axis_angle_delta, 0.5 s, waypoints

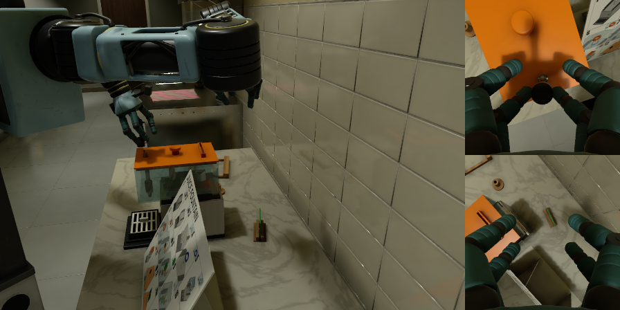R 471 -270 1210, 46 8 -88, 18 -98 0, 55, tips 19 -36 131, 19 35 131, -19 36 131, -19 -35 131. L 334 -18 1089, 21 -35 -91, -86 -51 0, 42, tips 18 29 131, 19 -29 131, -19 -19 133, -19 19 133. Base. Camera -259 -845 1423, 71 59 -38, 63 -77 -1

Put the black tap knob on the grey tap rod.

right position: 0.0 0.0 0.0; gripper: 5.4; thumb: 0.0 0.0 0.0; index: 0.0 0.0 0.0; middle: 0.0 0.0 0.0; ring: 0.0 0.0 0.0
left position: 0.5 -0.9 -2.1; rotation: -0.91 -0.40 -0.11 0.1; gripper: 4.2; thumb: 0.0 0.0 0.0; index: 0.0 0.0 0.0; middle: 0.0 1.4 -0.4; ring: 0.0 -1.4 -0.4
base: 0.0 0.0 0.0
